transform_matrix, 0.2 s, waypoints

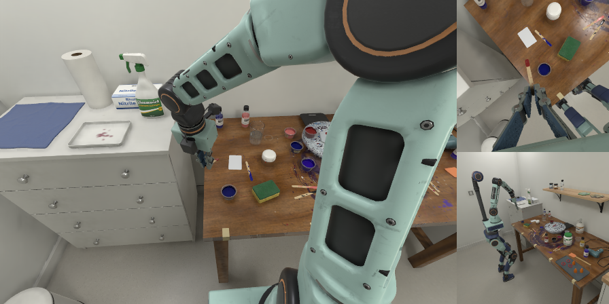R 433 170 231, 20 -10 -97, -43 -90 0, 9. Base. Head -4 45. Camera 1 129 704, 71 -5 -71, -7 -100 0
matrix: 0.879 -0.430 0.205 0.433 -0.418 -0.903 -0.100 0.170 0.228 0.002 -0.974 0.231; gripper: 0.009
base: 0.000 0.000 0.000
head: -0.069 0.784

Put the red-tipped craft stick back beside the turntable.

matrix: 0.879 -0.430 0.204 0.433 -0.418 -0.903 -0.100 0.170 0.228 0.002 -0.974 0.216; gripper: 0.007
